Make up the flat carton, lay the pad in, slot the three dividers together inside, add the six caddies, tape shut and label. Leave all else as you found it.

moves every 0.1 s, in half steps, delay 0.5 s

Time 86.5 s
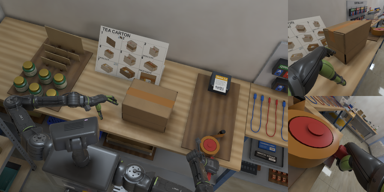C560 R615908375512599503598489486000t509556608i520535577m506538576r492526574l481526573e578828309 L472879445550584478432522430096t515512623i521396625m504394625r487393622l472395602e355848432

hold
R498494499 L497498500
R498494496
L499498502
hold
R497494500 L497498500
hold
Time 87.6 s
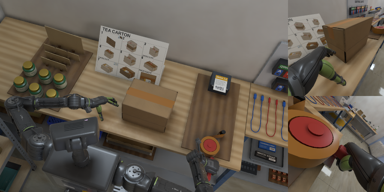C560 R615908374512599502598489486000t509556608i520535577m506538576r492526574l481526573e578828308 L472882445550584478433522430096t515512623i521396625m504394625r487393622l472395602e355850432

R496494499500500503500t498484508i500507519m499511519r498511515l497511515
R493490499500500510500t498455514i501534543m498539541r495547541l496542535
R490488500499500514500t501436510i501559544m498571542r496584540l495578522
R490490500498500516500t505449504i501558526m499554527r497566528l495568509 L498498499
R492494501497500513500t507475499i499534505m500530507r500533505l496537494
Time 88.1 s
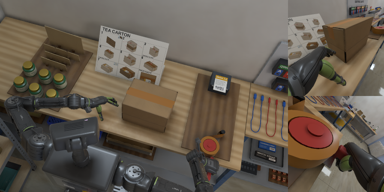C560 R614908374512599502598488486000t510554610i520535578m506537577r492525576l481526574e579828309 L472882446550584478433522430096t515512623i521396625m504394625r487393622l472395602e355850432

Rt506493499i500514498m500506500r501508499
R496486499499502502500i500507498m500504500l499501500
R495470496500506500500i500506499
R497452495500510500500r500502500l500502499
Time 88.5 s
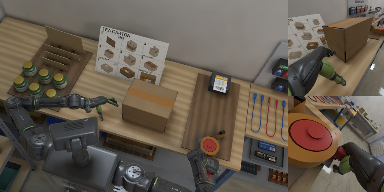C560 R613907375508600501599493486012t507527622i521552611m505557609r489549607l478549603e578828308 L472882446550584478433522430096t515512623i521396625m504394625r487393622l472395602e355850432

R496436492500512500500m500501500
R496422492500512500500m500501500r500501500
R497410495500510500500
R497402498
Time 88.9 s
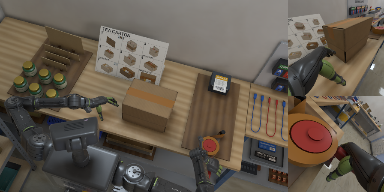C560 R612906375500600500599500485096t514489623i521601625m504603625r488603622l472602603e578828308 L472882445550584478433522430096t515512623i521396625m504394625r487393622l472395602e355850432

R496398502500500500500
R488412509504486501500e495504486
R475444519510468503500e488508473
R467472525516454505500e481506462
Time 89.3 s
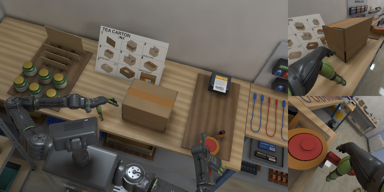C560 R612892373500600500597500477096t515488623i521605624m504606625r488606622l472604602e577827305 L472882445550584478433522430096t515512623i521396625m504394625r487393622l472395602e355850432

R465490528518448506500e474508459
R464500530519448505500
R464502530519448505500
R465500531519450505500
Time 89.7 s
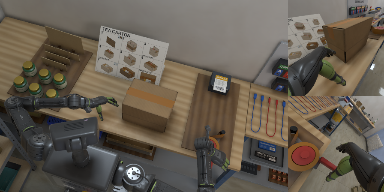C560 R611874373500600501597500476096t515488623i521605624m504606625r488607622l472605602e576827302 L472882445550584478433522430096t515512623i521396625m504394625r487393622l472395602e355850432

R465502531521450506500
R464502530519448508500
R465502531518448506500e490514487
R465502531519448505500
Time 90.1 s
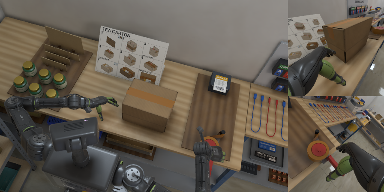C560 R603869380493599512599505515096t515488623i521605624m504606625r488607622l472605602e571828294 L472882445550584478433522430096t515512623i521396625m504394625r487393622l472395602e355850432

R467502532519448505500
R467502530518450506500
R465502531519450505500
R467502532519448505500
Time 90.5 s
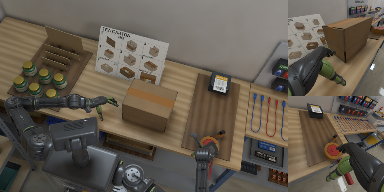C560 R595870387482596521585504552096t515488623i521605624m504606625r488607622l472605602e567829289 L472882445550584478433522430096t515512623i521396625m504394625r487393622l472395602e355850432

R467502532519448505500
R466502534519448505500e525512540
R464502533519448505500e527510547
R454512533516454505500
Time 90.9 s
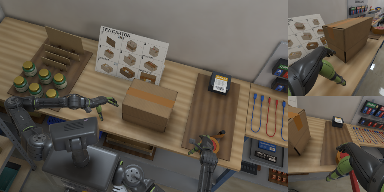C560 R588871394469592525559498581096t515488623i521605624m504606625r488607622l472605602e568831289 L472882445550584478433522430096t515512623i521396625m504394625r487393622l472395602e355849432

R437530535513466503500
R431542530509480502500
R438542520
R457530512500498500500
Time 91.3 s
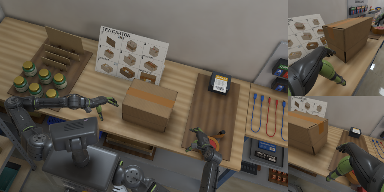C560 R581871401456587523525487596096t515488623i521605624m504606625r488607622l472605602e572833296 L472882445550584478433522430096t515512623i521396625m504394625r487393622l472395602e355850432

R479512504
hold
hold
hold
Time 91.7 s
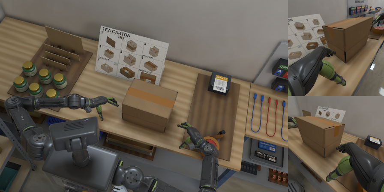C560 R569877408449584519499478598096t515488623i521605624m504606625r488607622l472605602e576833304 L472882446550584478433522430096t515512623i521396625m504394625r487393622l472395602e355850432

R493500502500498500500 L505500494500498500500
R488502506 L511500486
R481504508501496498500 L520500478500496500500
R477506507501496498500 L524502476500494500500
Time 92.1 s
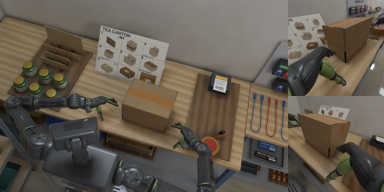C560 R563882410448584518499478598096t515488623i521605624m504606625r488607622l472605602e577832306 L472882445550584478433522430096t515512623i521396625m504394625r487393622l472395602e355850432

R479504507 L524500479501496498500
R483500505500498500500 L520498485
R486498505 L513498490
R490498503 L508500493
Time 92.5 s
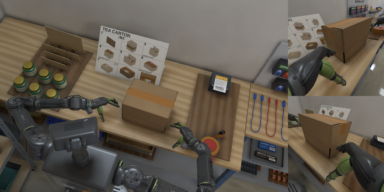C560 R562882411448584518497478598096t515488623i521605624m504606625r488607622l472605602e578832307 L474882444550584479433522429096t515512623i521396625m504394625r487393622l472395602e356851433

Ri502501500
R493500499 Li503498499
L502500497i504497499
Ri504502500
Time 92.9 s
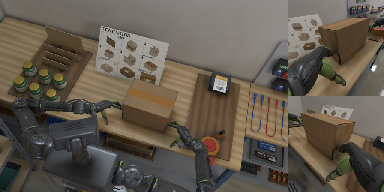C560 R558883412448584517495477597096t515488623i520605624m504606625r488607622l472605602e578831308 L479882440551584481435523427096t515512623i520396625m504394625r487393622l472395602e362856434

R492496501 L501498496i505496499
R492484504 L500486497i505495499
R491468505i505503499 L499468502i506495499
R489452507 L496450505
R485442509i506504499 L494438508i507496499
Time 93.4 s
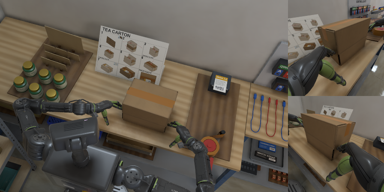C560 R558883412448584518496477597096t515488623i519605624m504606625r488607622l472605602e578831308 L480882440552584481436523427096t515512623i518396625m504394625r487393622l472395602e363857434

R484436510i506505498 L492434507
R481436511i506506498 L489434504500504500500e496452512
R474440507496494499500i506505498 L480438500498506503500i506499500
R462444503493492499500 L467446494495508506500
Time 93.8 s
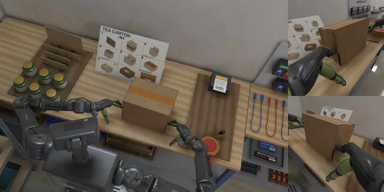C560 R558879413448584518497478597096t515488623i519603625m504606625r488607622l472605602e578831308 L479878441552584481436523426096t515512623i519395624m504394625r487393622l472395602e363855435

R448452495491488498500 L455456490494508508500i506499500
R439462490488488496500i506505498 L448466485492510507500i506499500
R436468488485486496500 L445468482491512508500
R437466489487486497500i507507497 L445468482491512508500
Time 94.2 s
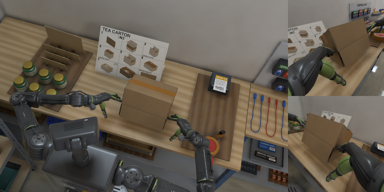C560 R556866415448584517497478597096t515488623i520605625m504606625r488607622l472605602e578831308 L477865443551584481436522426096t515512623i520393624m504394625r487393622l472395602e362847437

R437466489487486497500i507508497 L448468482491512508500
R436468488486486499500 L448468482491512508500
R435468489486486499500i507509497 L448468482491512508500i507495498
R436470491487486497500i507510496 L448472482491512508500i508494498
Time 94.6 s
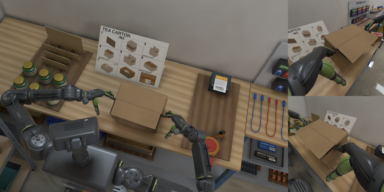C560 R547858414449586508491486599096t515488623i520603625m504606625r488607622l472605602e579829311 L466857441546585475433514427096t515512623i520395624m504394625r487393622l472395602e354838435

R442488496i508510496 L448480485492510507500i508492497
R453510504i508510496 L455492490496508505500i508490497
R470532515508498503500i509509497 L477518500501504498500i508491497
R490542525515504504500 L502540514507500491500i508491497
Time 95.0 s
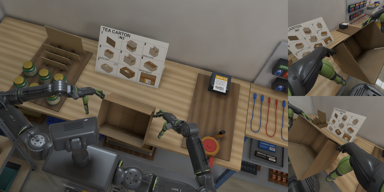C560 R535851411450587496484496599096t515488623i520603625m504606625r488607622l472605602e581827316 L454851438538587467429505430096t515512623i520398625m504394625r487393622l472395602e346833429

R502538537522508504500 L517544526514494483500
R504528547526510505500i509504498 L524536537516490480500i508492496
R505520552522508504500i508501499 L528524545515492481500
R505516555515504504500i508500500 L529516551512494484500
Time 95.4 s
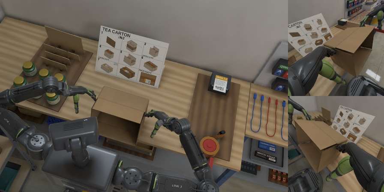C560 R527850410452587490481501598096t515488623i520607623m504606625r488607622l472605602e582824322 L444848437533587463427499432096t515512623i521397625m504394625r487393622l472395602e339830422

R507516559509500502500i507500500e507484546 L529514553509496489500e521514524
R510518559506498499500e506482553 L528516552506500492500e526512528
R510518556504498498500e504486556 L526516551
R508520552i506502499 L525518550
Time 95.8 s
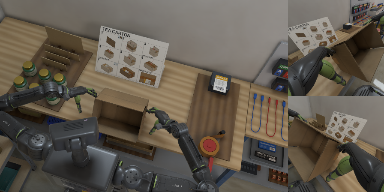C560 R527858419449586507489486598096t515488623i521611622m504606625r488607622l472605602e582826321 L445856443543586473432511427096t515512623i521394624m504394625r487393622l472395602e336833417

R506520548 L523520546503504500500
R505522545 L524522541
R505524539 L522524537i507494498
R504526537 L520526533
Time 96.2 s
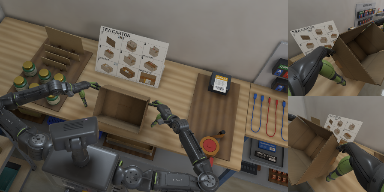C560 R531862433448584516494478597096t515488623i522607624m504606625r488607622l472605602e583824329 L451861457552584482438522425096t515512623i521394624m504394625r487393622l472395602e339836421

R503528535i505506498 L519528530i506495498
R503530535 L519530530i506498499
R501532534i505507498 L518532529i506500500
R501532531 L517532526
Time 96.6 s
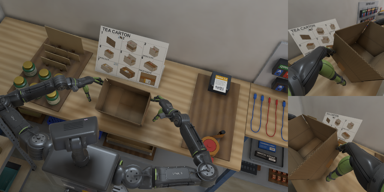C560 R534867443448584516495478597096t515488623i522604625m504606625r488607622l472605602e584823339 L454866469552584482438522425096t515512623i522394624m504394625r487393622l472395602e345839427

R499526527 L517528521i505500500
R500520520 L512522514i505500500
R505508507e497508513 L499512507i505500500
R513500493i505503499e501502496 L485498503
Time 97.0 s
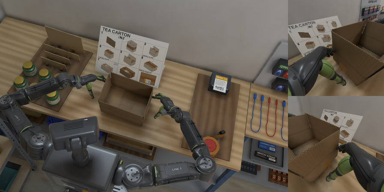C560 R537873451448584516494478597096t515488623i521606624m504606625r488607622l472605602e583825347 L457872477552584483438522424096t515512623i522390623m504394625r487393622l472395602e350843430

R526482483e504498482 L468480502i504500500
R534464473i498500500e506492469 L454464500i499501500
R524434466i496497501e504482462 L459436488i496501501
R507412462500498500500i495497501e504474460 L469412475500502500500i495501501
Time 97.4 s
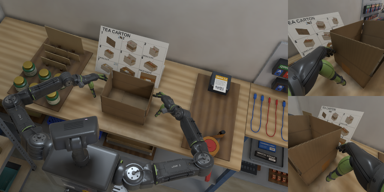C560 R539879456448584516494478597096t515488623i522607624m504606625r488607622l472605602e582829353 L458878482552584482438522425096t515512623i522393624m504394625r487393622l472395602e354846432

R498408468502488494500i497498501e501474476 L482408471503512502500
R490418477503476487500e499478494 L494418475509522507500
R483440492504466482500e497484523 L508440483516534512500
R479460504506458479500e494482543 L517458491519544515500
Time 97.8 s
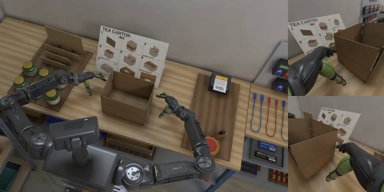C560 R545874452448584515493478597096t515488623i525609623m504606625r488607622l472605602e583828349 L451873482552584482437523426096t515512623i526394624m504394625r487393622l472395602e350845430

R477470510507452475500e491482554 L523468493520548516500
R477470507507452475500 L523470493520548516500
R475468506507454475500 L521468489520546516500
R476468504507454475500 L521468489520546516500
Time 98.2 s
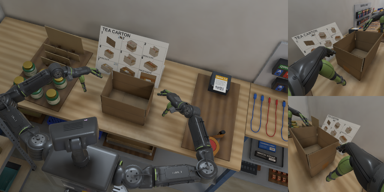C560 R544856446452587511480477595096t515488623i521606624m504606625r488607622l472605602e583823343 L448855477546587481428524434096t515512623i521396625m504394625r487393622l472395602e347838429

R476468504507454475500 L521468489520546516500e561470533
R475470506507454475500 L521468489520546516500e559464528
R475470506507454475500e472470555 L521470489520546516500
R475470503507454475500 L520470490520546516500
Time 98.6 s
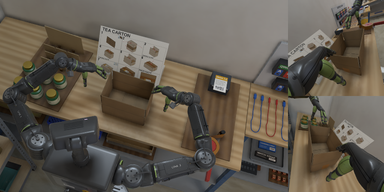C560 R540850448466594501445479581096t515488623i521605625m504606625r488607622l472605602e581819354 L453849476528594481408521467096t515512623i521396625m504394625r487393622l472395602e357835437

R478472503506460479500 L517472491519540512500
R483482502505470484500 L512482491514530511500
R492488501503484490500 L507490495508516506500
L502494497
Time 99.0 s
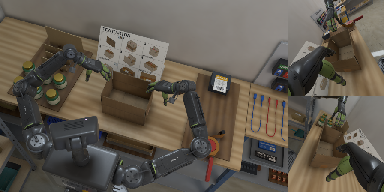C560 R535844449485599498418489556096t515488623i521605625m504606625r488607622l472605602e577815366 L457843474511599489401511503096t515512623i521396625m504394625r487393622l472395602e370829444

R498498499500500500500
hold
hold
hold
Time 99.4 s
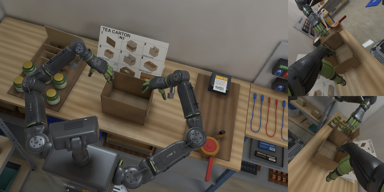C560 R532840450499600500406499533096t515488623i521605625m504606625r488607622l472605602e572810375 L460839473501600499404501529096t515512623i521396625m504394625r487393622l472395602e381823448

R498498496
L498500496
R500498497
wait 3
R471506498499500502500t500511501i500488501m500487500r500488500l500491505 L527506501506500499500t500489501i500511500m500512500r500512500l501509505
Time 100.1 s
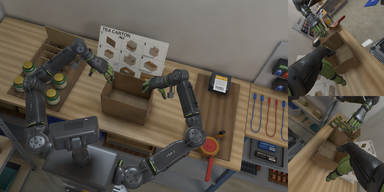C560 R532839450500600500405500531096t515488623i521605625m504606625r488607622l472605602e571809375 L460838473500600500405500531096t515512623i521396625m504394625r487393622l472395602e382822448

R441512497496502502500 L555518505511500496500
R417520499493502502500t500514501i500487500m500488500r500489499l500491504e484494523 L579528506517500495500t500486501i500512500m500512500r500511499l501509504
R403524500492502504500t500512500i500490499m500488500r500490499l500490504 L592532509519500495500t500488500i500510500m500512500r500511500l500509503
R404532499492502504500t500504500i500499500m500498500r500493500l500494502 L595538508521500493500t500494500i500506500m500506500r500510500l500508503
R417544499493502502500t500514500i500494500m500495500r500492500l500493502 L588546508519500492500t500495500i500505500m500505500r500505500l500506502
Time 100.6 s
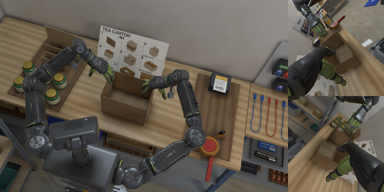C560 R532839450500600500405500531096t515488623i521605625m504606625r488607622l472605602e571809375 L460839473500600500405500531096t515512623i521396625m504394625r487393622l472395602e382823448

R447562496t500503500i500497500m500499500 L556562503512500494500t500497500i500501500m500501500r500504500e529524502
R477570490t500514500i500490500m500495500e505530504 L525572504507500498500t500488500i500505500m500503500l500502500
R488548467t500498500i500499500m500497500e516514482 L511554524t500496500i500503500m500501500r500502500
R481518447 L515528545t500488499i500508499m500505499
